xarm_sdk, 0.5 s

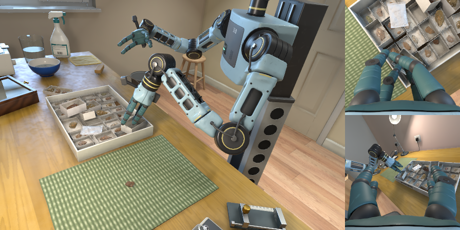R 500 -118 248, 15 98 -13, 92 -18 -36, 112, tips 19 -66 131, 19 66 131, -19 66 131, -19 -66 131. L 481 207 88, 43 -1 -90, -1 -100 0, 1, tips 19 -19 124, 19 -36 139, -19 -9 139, -19 9 139. Camera 409 887 531, -9 -84 -53, -99 4 10
right.set_servo_cartesian([499.8, -117.8, 248.5, -109.7, -67.7, 9.9])
right.set_gripper_position(850)
right.move_thumb(18.6, -65.8, 131.2)
right.move_index(18.6, 65.7, 131.2)
right.move_middle(-18.6, 65.7, 131.2)
right.move_ring(-18.6, -65.7, 131.2)
left.set_servo_cartesian([481.1, 207.0, 88.1, 179.9, -25.3, -0.7])
left.set_gripper_position(6)
left.move_thumb(18.6, -18.8, 124.1)
left.move_index(18.6, -35.8, 139.3)
left.move_middle(-18.6, -9.0, 139.1)
left.move_ring(-18.6, 9.1, 139.1)

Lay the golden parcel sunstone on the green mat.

right.set_servo_cartesian([499.9, -117.6, 248.4, -109.7, -67.8, 9.9])
left.set_servo_cartesian([481.1, 207.0, 88.1, 179.8, -25.4, -0.6])
left.set_gripper_position(668)
left.move_thumb(18.6, 44.3, 139.8)
left.move_index(18.6, -66.2, 133.3)
left.move_middle(-18.6, -9.1, 139.0)
left.move_ring(-18.6, 9.1, 139.0)
